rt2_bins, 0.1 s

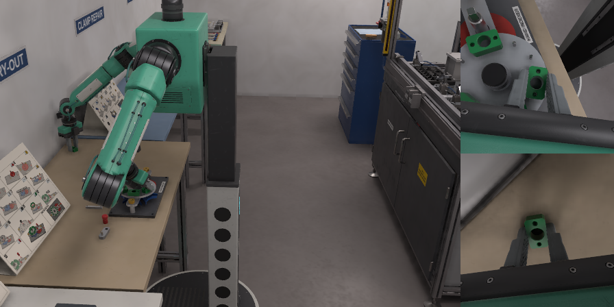R 635 -408 16, 0 0 -100, -49 -87 0, 25. L 169 72 89, -32 -56 -76, -86 50 0, 25. Base. Camera -230 1693 1009, 4 -90 -43, -100 -5 1

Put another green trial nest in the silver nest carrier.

0 128 128 128 128 128 128 254 128 128 128 128 128 128 254 128 128 128
